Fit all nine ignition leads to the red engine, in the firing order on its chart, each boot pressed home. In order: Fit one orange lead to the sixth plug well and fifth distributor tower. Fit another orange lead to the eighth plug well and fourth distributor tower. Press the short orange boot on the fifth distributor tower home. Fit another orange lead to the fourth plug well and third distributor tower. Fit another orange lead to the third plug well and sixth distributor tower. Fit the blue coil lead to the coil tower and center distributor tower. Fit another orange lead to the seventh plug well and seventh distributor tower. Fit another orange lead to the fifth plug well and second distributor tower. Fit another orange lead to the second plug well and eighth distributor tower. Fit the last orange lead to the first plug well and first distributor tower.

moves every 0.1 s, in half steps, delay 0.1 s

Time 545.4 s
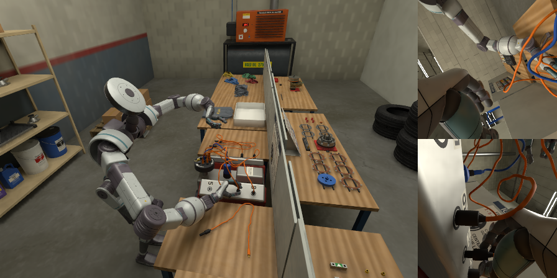C531 R537769523592537512518431570026t521535653i534581654m509581654e425709416 L515678587577515438563500578044t521474653i534409654m509409654e417688722

Rt500499500
Rt500501500i500499500
R498500500494498504500
R498500502486496508500e506472494
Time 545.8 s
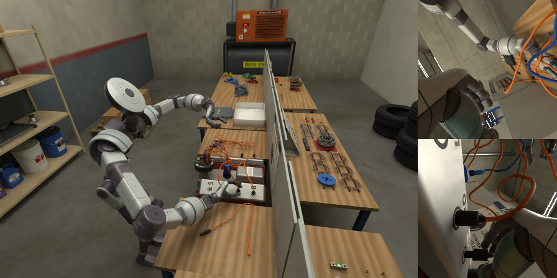C531 R537770523592538512519433572029t521533653i533583654m509582654e425708416 L515678587577515438563500578044t521474653i534409654m509409654e417688722

R498500504482492511500
R498500508480490513500
R498500506480492511500
R496500504484494509500
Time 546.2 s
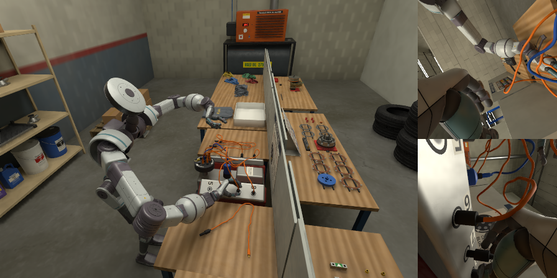C531 R536770524588547511519445582029t521533653i533583654m509582654e427701415 L515678587577515438563500578044t521474653i534409654m509409654e417688722

R498500502492496506500
hold
R500502500500500502500
Rt500502500m500498500
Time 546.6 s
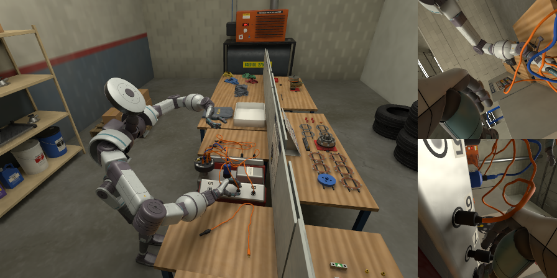C531 R536770524586549511519449584029t521533653i533583654m509582654e427699415 L515678587577515438563500578044t521474653i534409654m509409654e417688722

Rt500505500i500496500m500495500
Rt500505500
Rt500505500i500496500m500495500
Rt500505500i500496500m500495500
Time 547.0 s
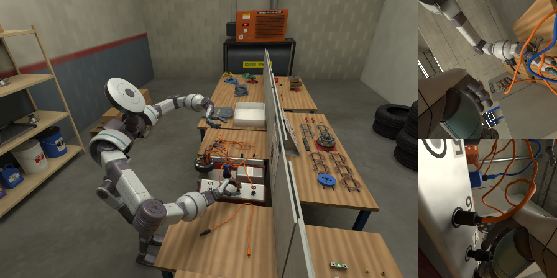C531 R536770524586550511519449584020t521538653i533579654m509577654e427699415 L515678587577515438563500578044t521474653i534409654m509409654e417688722

Rt500499500i500496500m500495500
Ri500501500m500495500
Rt501507498i500498499m500498499
Rt501515496i499496499m499497498
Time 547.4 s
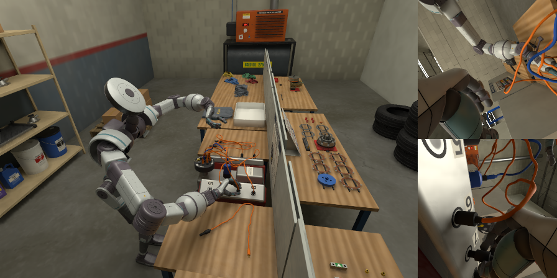C531 R536770524586550511519449584018t521537654i534578654m509573655e427699415 L515678587577515438563500578044t521474653i534409654m509409654e417688722

Rt501515496i499495499
Rt501512497m499496498
hold
Rt501512497i499494498m500495498
hold
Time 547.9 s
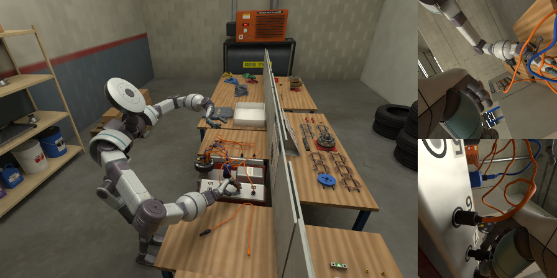C531 R536770524586550511519449584015t521540653i533577654m509574654e427699415 L515678587577515438563500578044t521474653i534409654m509409654e417688722

Rt501513496
hold
R500500502t502523492i499489496m499491495
R500504504t504537484i498482493m499484491
R500508506t507547476i497476490m498478488e508500506
R500512508t507547476
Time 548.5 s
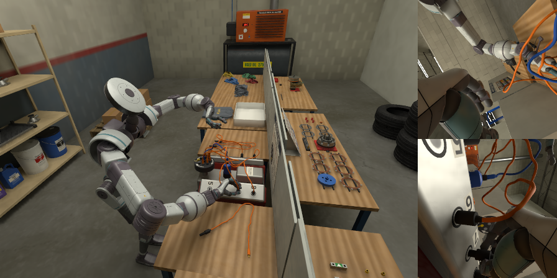C531 R536771524586550511519449584012t521542652i534576654m508572653e428698415 L515678587577515438563500578044t521474653i534409654m509409654e417688722

R500516510i496476490m501484492
R500518512i495476491
R500522514t508546476m503490494
R499528518i495474490m501488493
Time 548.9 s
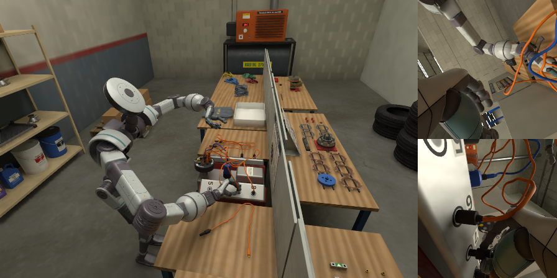C531 R536771524586549511519448583006t521544652i535577654m506563650e428699415 L514678587577515438563500578044t521474653i534409654m509409654e417688722

R501528518
R499532520
R495536522t505549475i494474490m497490496
R495534522
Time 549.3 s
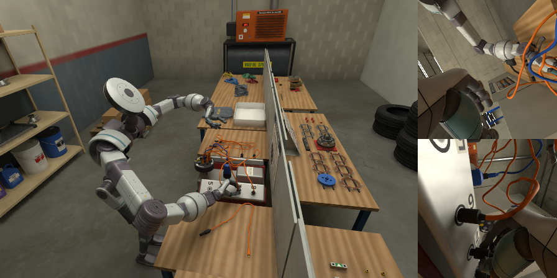C531 R537773525586549511519448583005t523543652i535576654m510560647e429701417 L515678587577515438563500578044t521474653i534409654m509409654e417688722

R495528520
hold
hold
hold
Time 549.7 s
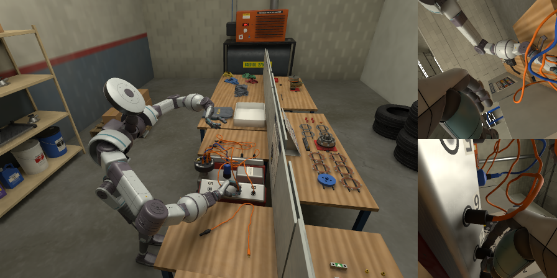C531 R537774525586550512519448583004t519545652i530579655m504561649e429701417 L514678587577515438563499578044t521474653i534409654m509409654e417688722

hold
hold
hold
hold
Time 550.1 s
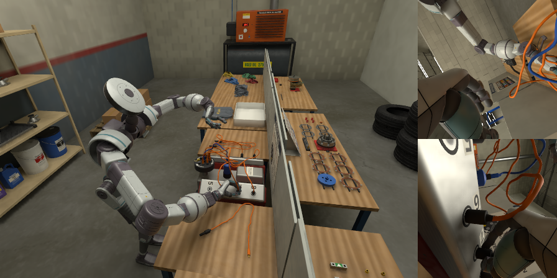C531 R537774525586550512519448583004t519545652i530579655m504561649e429701417 L514678587577515438563500578044t521474653i534409654m509409654e417688722

hold
R500514514
R500512512
R500510510
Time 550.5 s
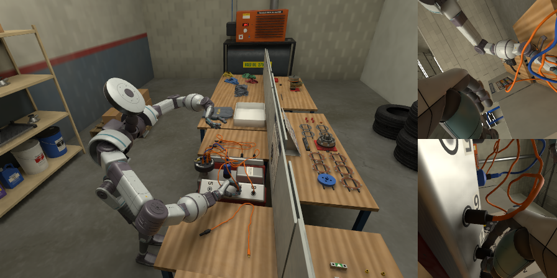C531 R537774525586550512519448583004t519545652i530579655m504561649e429701417 L515678587577515438563500578044t521474653i534409654m509409654e417688722

hold
R500514512e512502510
R500518514
R501522516
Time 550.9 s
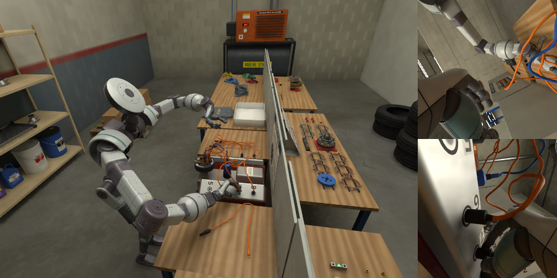C531 R537774525586550512519448583004t519545652i530579655m504561649e429701417 L515678587577515438563500578044t521474653i534409654m509409654e417688722

R501524518
hold
hold
R501524516
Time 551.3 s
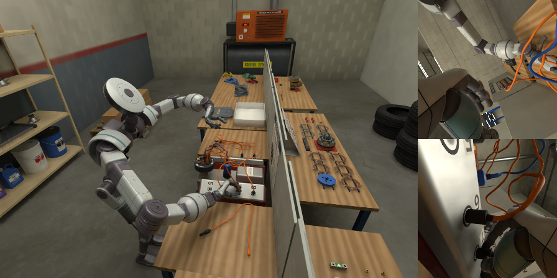C531 R537775526586550512519448583004t519545652i530579655m504561649e429701417 L514678587577515438563499578044t521474653i534409654m509409654e417688722

hold
hold
hold
hold
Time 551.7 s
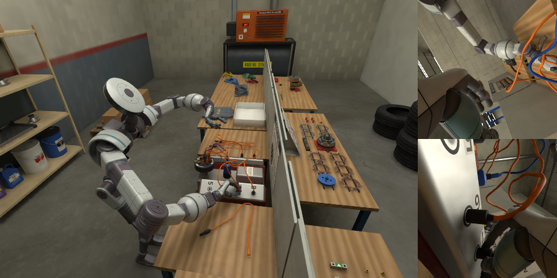C531 R537775526586550512519448583004t519545652i530579655m504561649e430701417 L514678587577515438563499578044t521474653i534409654m509409654e417688722

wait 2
R500518514
R500516512
R500514512i499470489m503489494
hold
R502518514
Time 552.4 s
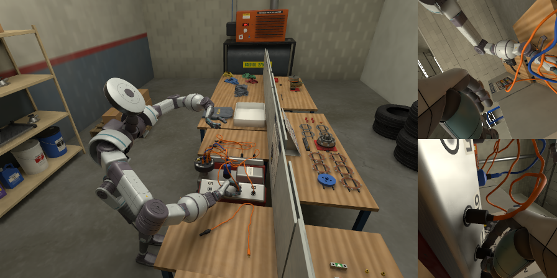C531 R537775525586550512519448583004t520545652i532579655m504560649e429701417 L515678587577515438563500578044t521474653i534409654m509409654e417688722

R501522516
R501526518
R501530518
hold
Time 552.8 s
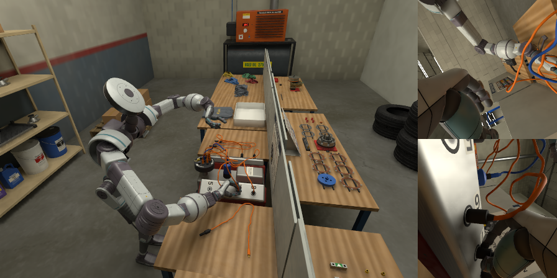C531 R537775526586550512519447583003t519546652i533579655m504560649e429702417 L514677587577515438563499578044t521474653i534409654m509409654e417688722

R501528518
hold
hold
R500514508t508542479i497473490m503492495
R500500500t507538483i497475491m503493496e500490498
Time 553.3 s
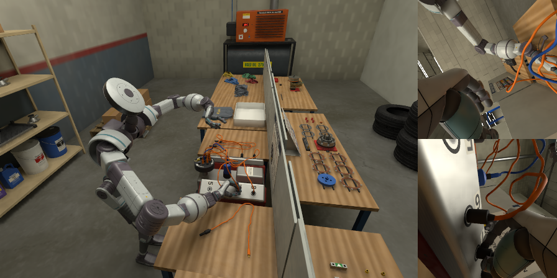C531 R537775525586550512519447583004t520546652i534579655m505560649e429702417 L514678587577515438563500578044t521474653i534409654m509409654e417688722

R500498500t505527489i497481493m503498498e502488498
Rt501506497i498494497m502511502
Rt500491500i499502499m502520504
Rt499488501i499503499m502521505
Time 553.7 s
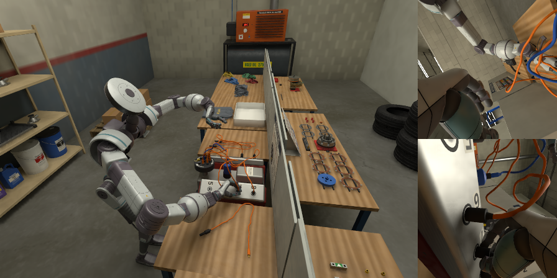C531 R538774525586550512519448583011t522543652i534580655m508568651e429701417 L515678587577515438563500578044t521474653i534409654m509409654e417688722

Rt499487502m502519505
Rt500493501m501507501
R498502500t500499500m500501500
Rm500497500
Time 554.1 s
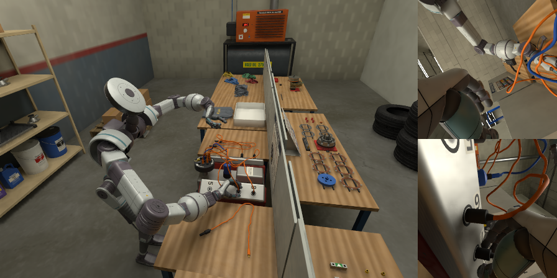C531 R537774525586550511519449584031t521532653i533583654m509585655e429700417 L515678587577515438563500578044t521474653i534409654m509409654e417688722

R496498504i500499500
R494494508t500502500m500498500
Rt500504500i500496500m500496499
R496496504t500504500m500494499
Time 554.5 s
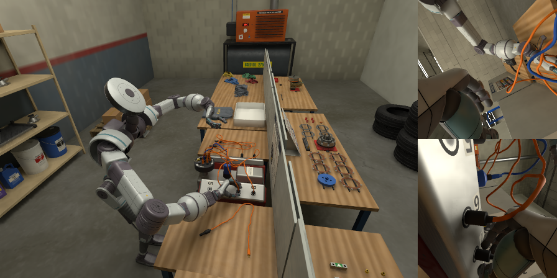C531 R537774526586550511519449584026t521535653i533581654m509582655e429700417 L515678587577515438563500578044t521474653i534409654m509409654e417688722

Rt500504500i500496500
Rt500504500i500496500m500495500
Rt500499500i500496500m500496500
Ri500496500m500496500
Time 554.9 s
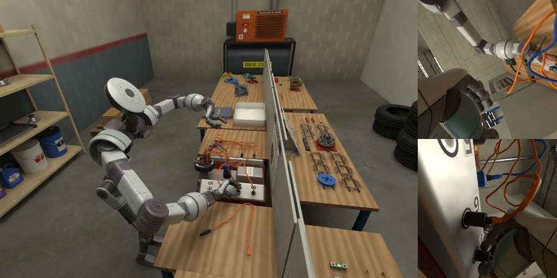C531 R537774526586550511519449584018t521537653i534577654m509575654e429700417 L515678587577515438563500578044t521474653i534409654m509409654e417688722

Ri500501500m500495500
R498500500m500495500
Rt500501500i500499500m499500500
Rt501508498i500496499m499498498
Rt501514497i499493498m499496497
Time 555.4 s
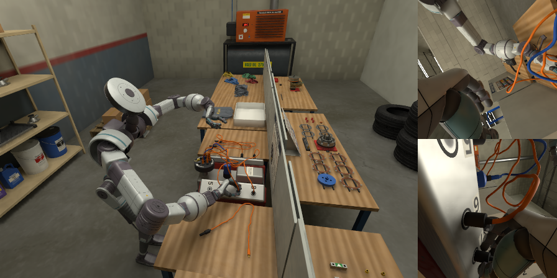C531 R536774526586550511518449584018t521536653i534577655m509572655e429700417 L515678587577515438563500578044t521474653i534409654m509409654e417688722

Rt501517496i499492498m500493497
Rt501515496
Rt501515496i499491498
Rm499493497
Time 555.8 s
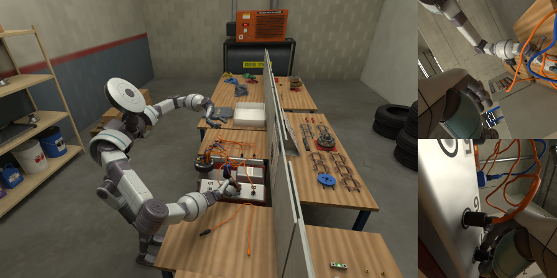C531 R537774526586550511519449584014t522539653i534576655m509571654e429700417 L515678587577515438563500578044t521474653i534409654m509409654e417688722

hold
hold
R500504502t503527490i497485495m499489495
R500508504t505543480i496477490m499482490
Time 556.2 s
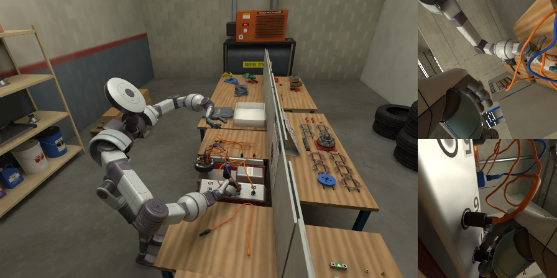C531 R537774526586550511518449584013t521539653i534575655m508570653e429700417 L515678587577515438563500578044t521474653i534409654m509409654e417688722

R500512506t506547477i496475489m499480489
R502516508t506548476i495473488m498479489
R500520510t507548476i494474489m499481490
R502522512
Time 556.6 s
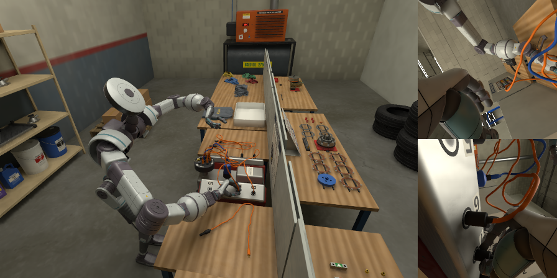C531 R537774526586549511519448583008t522541653i531575655m508562650e429701417 L514678587577515438563500578044t521474653i534409654m509409654e417688722

R500526514t506548475i498472488
hold
hold
hold
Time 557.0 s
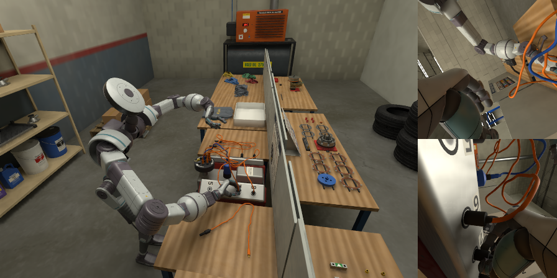C531 R537774526586549511519448583008t523540653i532575655m509562649e429701417 L514678587577515438563500578044t521474653i534409654m509409654e417688722

R500526514
hold
hold
R500522512
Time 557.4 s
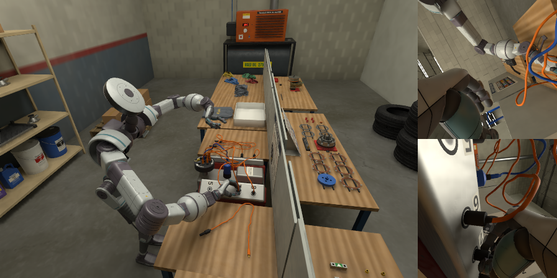C531 R537774526586549511519448583008t523540653i532575655m509562649e429701417 L514678587577515438563500578044t521474653i534409654m509409654e417688722

R500518510
R500516510
R500516510
R500518510
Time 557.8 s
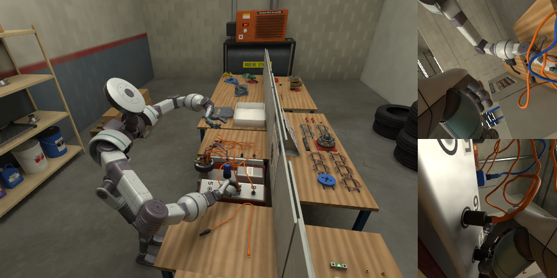C531 R537774526586550511519448584008t523540653i532575655m509562649e429701417 L515678587577515438563500578044t521474653i534409654m509409654e417688722

R502522514e512506512
R501526516e514508514
R501530518
Rt506550475m498485493
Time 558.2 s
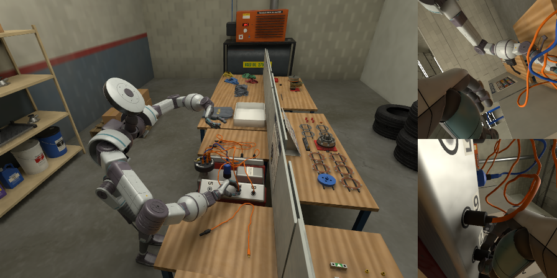C531 R537774526586549511519448583008t523540653i532575655m509562649e430701418 L514677587577515438563499578044t521474653i534409654m509409654e417688722

hold
hold
hold
hold
